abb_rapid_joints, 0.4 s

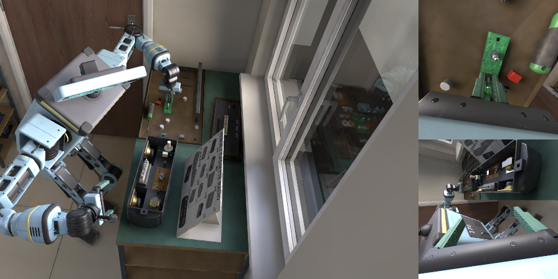R joints 108 89 -66 110 149 -80 -3, 394 -327 232, -5 85 -52, 37 -47 -80, 108. L joints 120 108 -99 135 -97 82 -42, 283 465 28, 0 0 -100, -94 -35 0, 15. Torso joints 333. Base. Camera 877 -946 1461, -15 65 -75, 92 36 13
T_ROB_R: MoveAbsJ [107.9,89.3,-66.0,109.9,148.9,-80.2,-2.6], vmax, fine, tool0;
T_ROB_R: g_MoveTo 108.2;
T_ROB_L: MoveAbsJ [120.2,108.3,-99.1,135.1,-97.3,82.1,-42.5], vmax, fine, tool0;
T_ROB_L: g_MoveTo 14.6;
Set_torso [333.2];
Set_base [0.0,0.0,0.0];

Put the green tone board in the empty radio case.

T_ROB_R: MoveAbsJ [107.9,89.2,-66.0,109.9,148.8,-80.2,-2.6], vmax, fine, tool0;
T_ROB_L: MoveAbsJ [122.8,106.9,-89.2,136.2,-89.1,91.3,-40.4], vmax, fine, tool0;
T_ROB_L: g_MoveTo 8.5;
